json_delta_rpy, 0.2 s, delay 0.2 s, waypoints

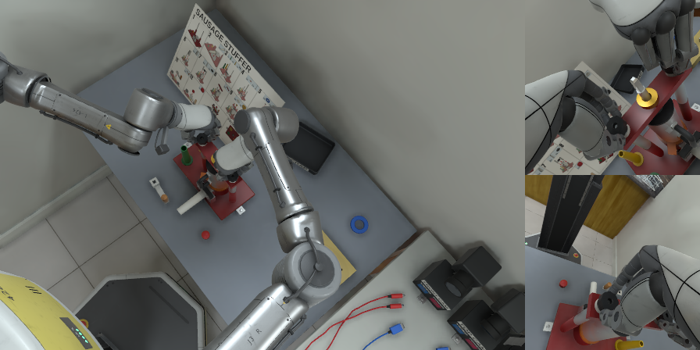R 581 14 261, 1 1 -100, -88 48 0, 12, tips 15 31 133, 17 70 135, 7 49 68, -11 47 60. L 604 144 260, -1 1 -100, -87 49 1, 21, tips 15 -32 134, 25 -70 135, 7 -68 134, -11 -47 60. Base. Camera 321 -219 1340, 27 15 -95, 65 -76 7

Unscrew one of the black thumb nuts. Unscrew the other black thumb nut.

{"right": {"position": {"x": 0.0, "y": -2.0, "z": -0.1}, "rotation": {"roll": -0.6, "pitch": 0.8, "yaw": 37.6}, "grip": 0.00, "thumb": {"thumb_x": 1.5, "thumb_y": 16.8, "thumb_z": -5.3}, "index": {"index_x": 3.0, "index_y": -21.0, "index_z": -7.5}, "middle": {"middle_x": 0.0, "middle_y": -1.3, "middle_z": 1.1}, "ring": {"ring_x": 0.0, "ring_y": -0.7, "ring_z": 0.3}}, "left": {"position": {"x": 0.8, "y": -3.0, "z": 0.9}, "rotation": {"roll": -0.4, "pitch": -0.4, "yaw": 38.3}, "grip": 0.06, "thumb": {"thumb_x": 0.9, "thumb_y": -20.6, "thumb_z": -6.1}, "index": {"index_x": -1.5, "index_y": 9.9, "index_z": -2.9}, "middle": {"middle_x": -0.5, "middle_y": 6.3, "middle_z": -3.2}, "ring": {"ring_x": 0.0, "ring_y": -0.1, "ring_z": 0.0}}, "base": {"forward": -0.1, "left": 0.2, "turn_left": 0.0}}
